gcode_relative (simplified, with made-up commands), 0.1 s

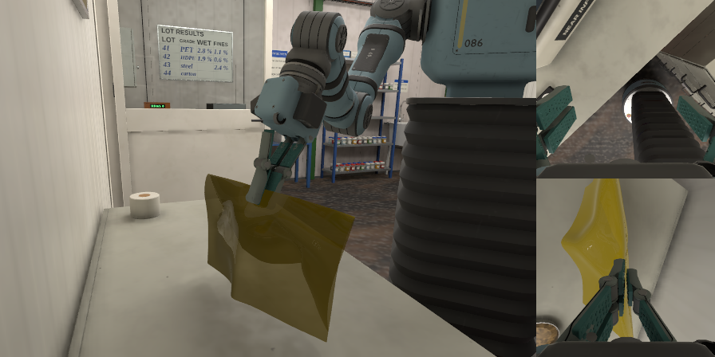R 547 -318 161, 41 -19 -89, 78 -44 45, 2. L 552 212 199, 0 0 -100, 0 -100 0, 120. Camera 931 -146 275, -90 -38 -22, -39 92 2

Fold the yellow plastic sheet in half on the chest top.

T1 G91 G1 X10.7 Y-3.3 Z-0.8 A-1.8 B-3.3 C0.8 S0.0
